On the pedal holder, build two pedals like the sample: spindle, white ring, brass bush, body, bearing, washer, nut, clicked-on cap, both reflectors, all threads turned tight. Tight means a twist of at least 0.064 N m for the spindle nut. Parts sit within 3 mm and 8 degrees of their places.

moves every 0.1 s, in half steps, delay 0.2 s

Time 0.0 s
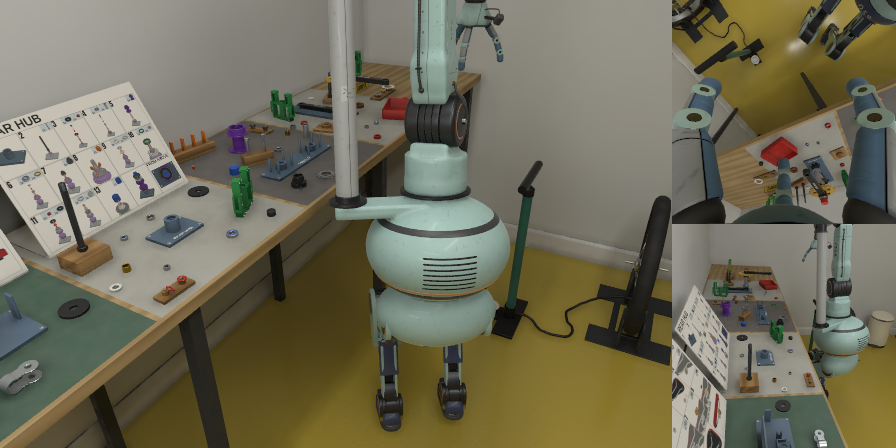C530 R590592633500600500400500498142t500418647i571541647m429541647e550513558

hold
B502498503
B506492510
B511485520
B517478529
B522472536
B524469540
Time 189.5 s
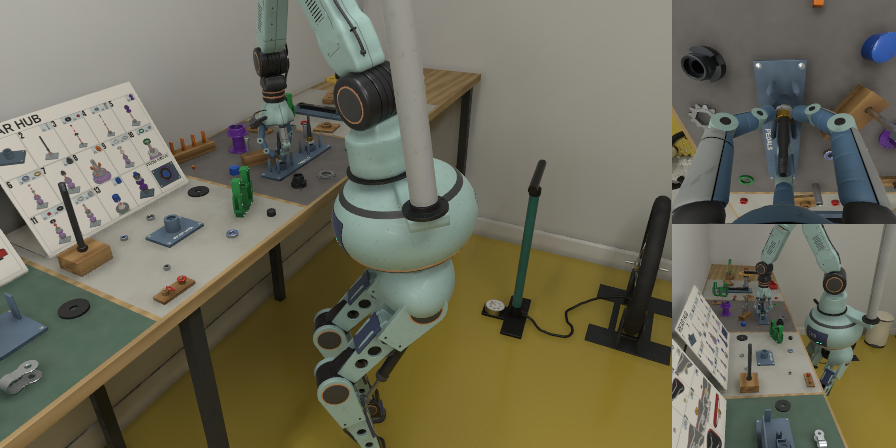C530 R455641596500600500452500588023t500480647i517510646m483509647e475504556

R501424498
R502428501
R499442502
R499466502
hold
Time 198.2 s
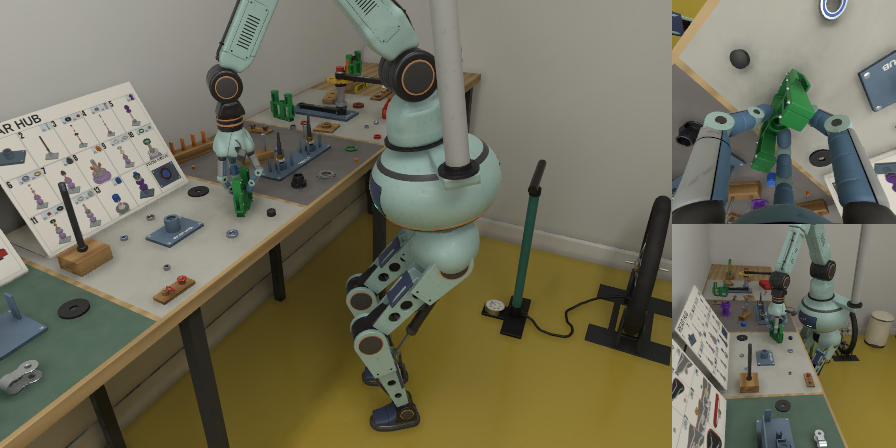C530 R436641541500600500401500513021t500478646i513509645m485510645e484509556

R500500500t500506498i497496499
Rt500507498m502496499
Ri497495498m503495499
Rt500507497m503495498
Rm503494498
Ri497494498
R501500498t500508497
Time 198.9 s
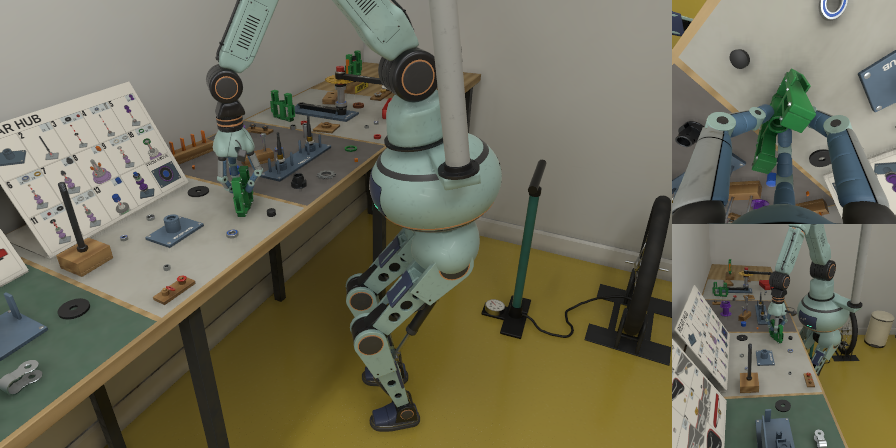C530 R436641541500600500401500513019t500478646i512508645m486509645e484509556

hold
Rm503494498
Ri497494497
Rt500509496
R500488500m503493497
R500466500
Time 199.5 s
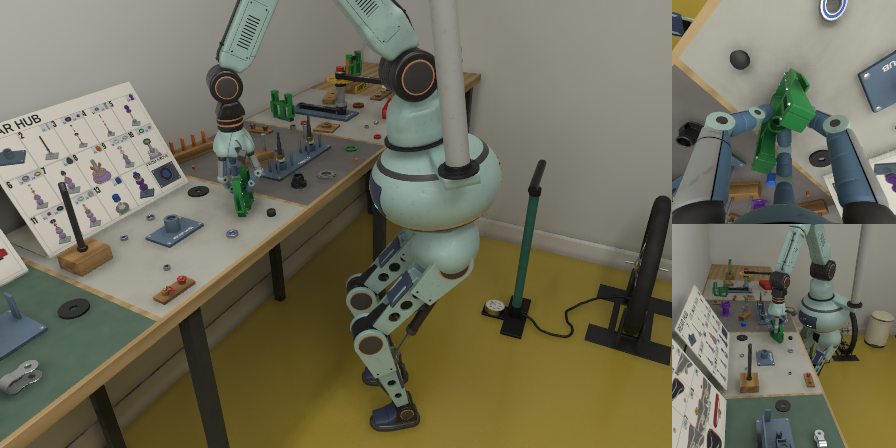C530 R436641541500600500401500513019t500478646i511507645m486508645e484509556

R500440500m504493497
R500416500
R504402511
R508402530498506499500i499495499m503493497
R517414554498512499500
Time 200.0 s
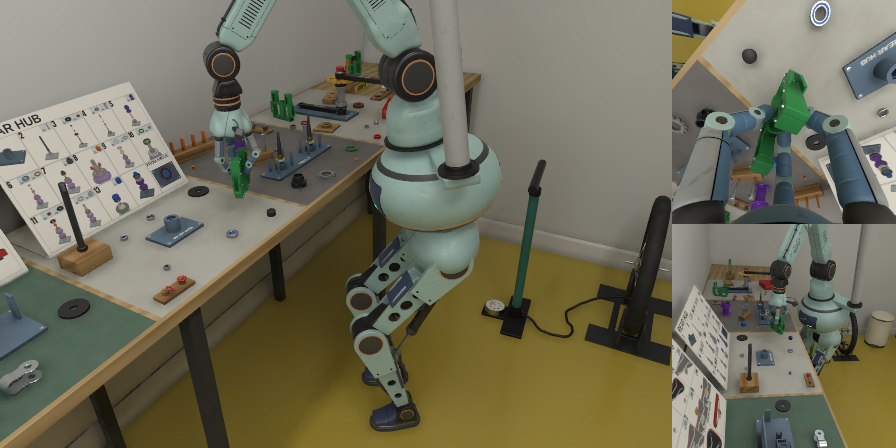C530 R436624542500600500401500513017t500478646i510506644m486508645e496501560

R526432578500516500500
R530456593503520499500i500497500m503492497
R533474604501522498500
R534486606501522498500
R534492608503524499500
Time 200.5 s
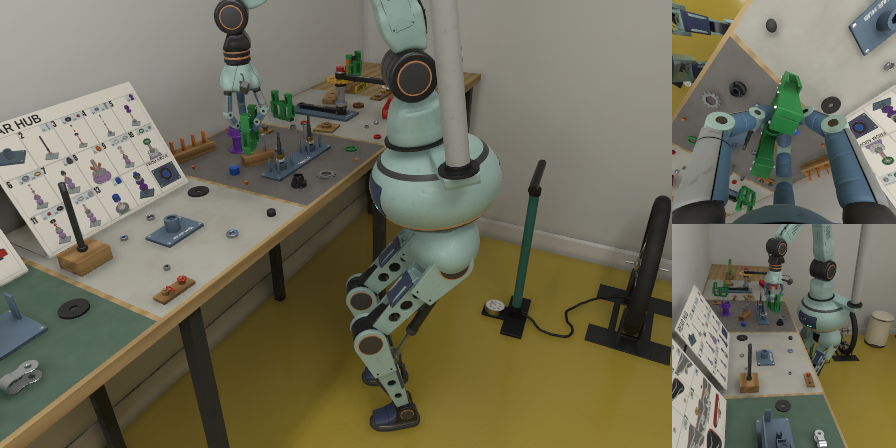C530 R443608563500600499404500529017t500478646i510505645m486508645e513494567

R533498606503524499500
R533504601503522499500
R528506588503518499500
R523506570503514499500
R515504544501510498500t500510496i501498499
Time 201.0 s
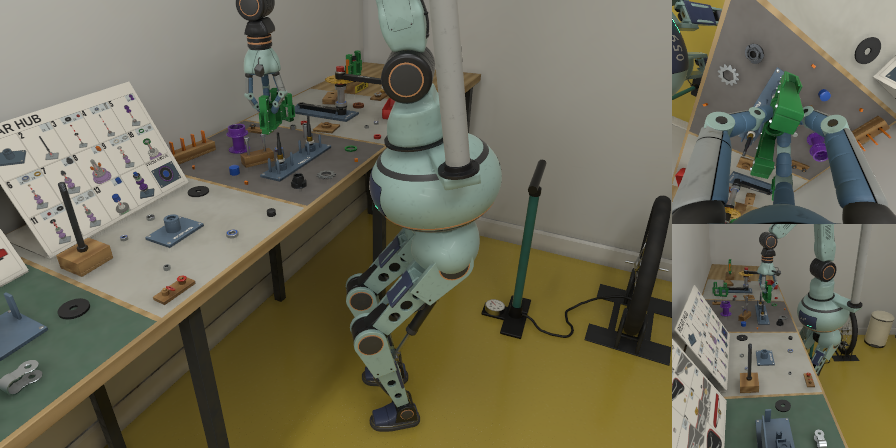C530 R452607590500600499412500547017t500478646i510505645m486508645e518492570

R506502520
hold
R500500500502500501500
hold
hold
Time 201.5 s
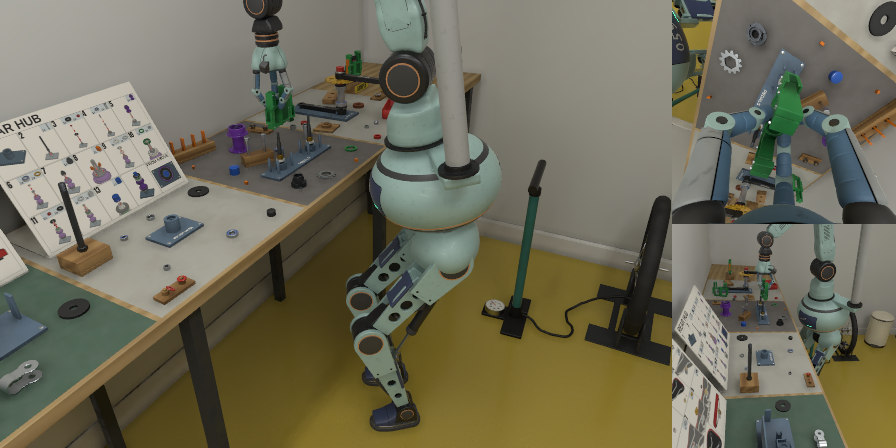C530 R454608596500600500414500551017t500478646i511505644m486508645e518492570

R494500499501508498500
R490500498500516496500
R490502498498520495500
R491502500500518496500
R494500499499510497500
